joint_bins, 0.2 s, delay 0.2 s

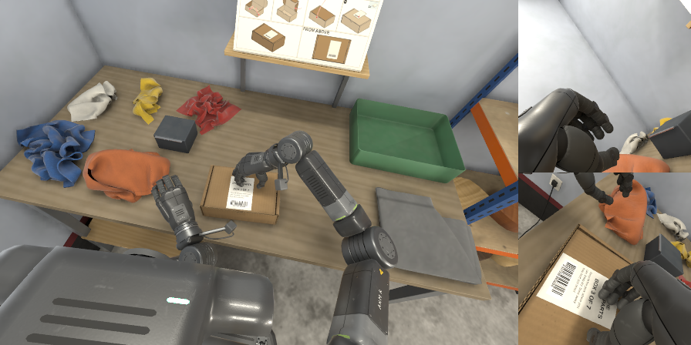R joints 76 21 -56 85 87 -81 -35, 515 -5 89, 0 0 -100, -1 100 0, 40, tips 15 20 124, 21 74 125, 4 74 125, -12 74 122, -27 76 109. L joints 21 16 -51 131 -82 -96 54, 433 201 137, 67 58 -46, -35 -30 -89, 19, tips 15 -30 124, 21 -64 125, 4 -63 125, -12 -64 121, -28 -66 109. Torso joints 198. Base. Camera 133 -66 734, 55 6 -83, 19 -98 6

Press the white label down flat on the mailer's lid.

132 127 130 128 130 125 130 106 128 128 128 128 128 128 127 128 129 128 128 128 128 128 128 128 128 128 128 128 128 128 50 128 128 128 128 128 128 128 128 128 128 128 128 128 128 128 128 128 128 128
